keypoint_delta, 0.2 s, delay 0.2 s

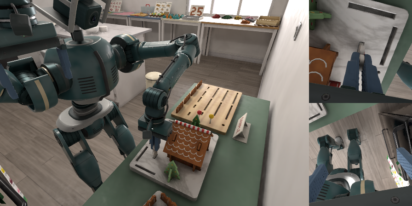R -259 180 363, 0 100 0, -64 0 -77, 110. L -4 495 456, -1 100 -1, -87 0 49, 6. Base. Camera 573, -1 55 83, 100 1 0

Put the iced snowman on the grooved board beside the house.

R500500500 L500510501505501495495500501
